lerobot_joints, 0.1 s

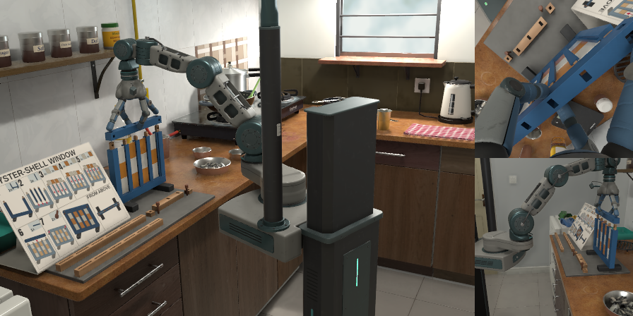R joints 15 -44 33 49 -1 98 11, 613 180 1113, 0 0 -100, 94 34 0, 22, tips 0 -22 157, 125 0 137, 0 19 157, -127 0 135. Torso joints 587. Base. Camera -1015 1099 1548, 73 -62 -30, -66 -75 -4
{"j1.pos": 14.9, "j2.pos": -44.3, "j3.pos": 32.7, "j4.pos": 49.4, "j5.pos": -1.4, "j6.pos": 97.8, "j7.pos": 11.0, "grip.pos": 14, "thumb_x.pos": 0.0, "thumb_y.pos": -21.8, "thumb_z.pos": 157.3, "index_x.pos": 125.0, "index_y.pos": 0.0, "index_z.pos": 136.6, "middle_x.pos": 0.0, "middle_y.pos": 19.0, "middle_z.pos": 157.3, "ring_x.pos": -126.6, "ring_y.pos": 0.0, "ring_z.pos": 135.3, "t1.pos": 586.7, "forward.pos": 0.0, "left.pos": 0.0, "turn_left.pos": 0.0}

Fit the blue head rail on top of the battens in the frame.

{"j1.pos": 13.7, "j2.pos": -43.1, "j3.pos": 33.7, "j4.pos": 48.3, "j5.pos": 0.8, "j6.pos": 98.9, "j7.pos": 8.9, "grip.pos": 4, "thumb_x.pos": 0.0, "thumb_y.pos": -16.7, "thumb_z.pos": 155.1, "index_x.pos": 126.0, "index_y.pos": 0.0, "index_z.pos": 135.6, "middle_x.pos": 0.0, "middle_y.pos": 10.4, "middle_z.pos": 153.1, "ring_x.pos": -126.6, "ring_y.pos": 0.0, "ring_z.pos": 135.3, "t1.pos": 586.7, "forward.pos": 0.0, "left.pos": 0.0, "turn_left.pos": 0.0}
